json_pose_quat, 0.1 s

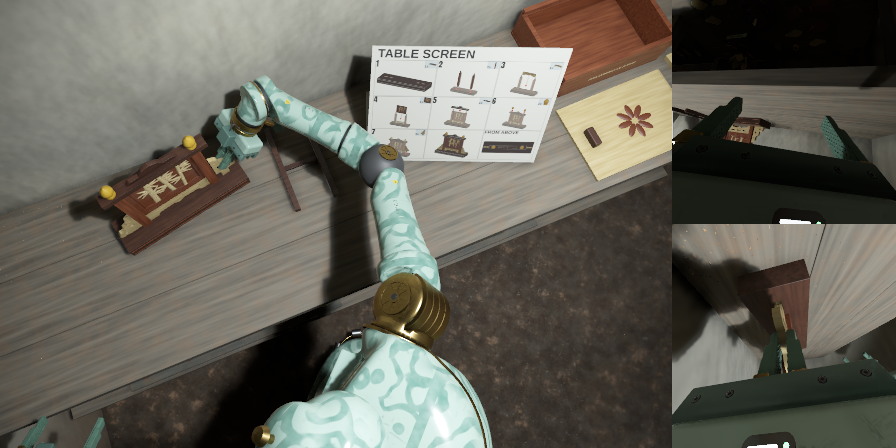R 589 -412 92, 33 55 -76, -86 51 -1, 9. L 608 233 71, 28 -65 -71, 92 40 0, 110. Base. Camera 152 -110 1212, 11 -24 -96, -91 -42 0
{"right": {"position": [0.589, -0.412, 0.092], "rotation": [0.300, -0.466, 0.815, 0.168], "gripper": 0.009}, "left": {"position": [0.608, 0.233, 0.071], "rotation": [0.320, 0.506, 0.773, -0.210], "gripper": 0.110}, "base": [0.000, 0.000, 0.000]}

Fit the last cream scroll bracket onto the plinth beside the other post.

{"right": {"position": [0.589, -0.412, 0.088], "gripper": 0.000}}
